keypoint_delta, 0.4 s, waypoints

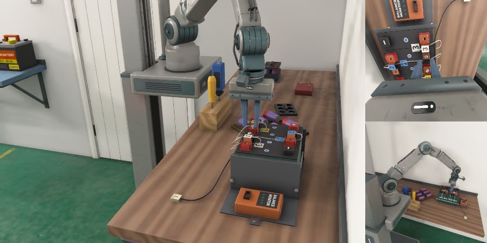R 165 409 911, 0 100 -1, -94 0 35, 20. Base. Camera 583, -2 40 92, 100 6 0

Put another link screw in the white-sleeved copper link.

R573496628500501500499501500
